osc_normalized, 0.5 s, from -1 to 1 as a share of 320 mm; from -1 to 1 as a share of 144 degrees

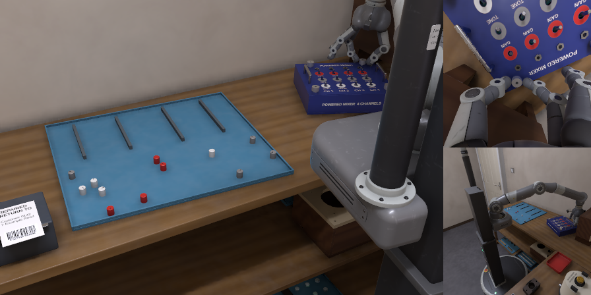R 733 -336 895, 3 4 -100, 71 70 5, 23, tips 0 -24 176, 30 96 175, 0 22 178, -30 109 170. Base. Camera -567 600 1549, 79 -28 -55, -33 -94 0

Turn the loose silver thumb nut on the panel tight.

[0.000, 0.001, 0.034, -0.012, 0.008, 0.113, 0.70, 0.000, 0.003, 0.000, 0.000, 0.064, -0.040, 0.000, 0.000, 0.000, 0.000, 0.035, -0.028, 0.000, 0.000, 0.000]
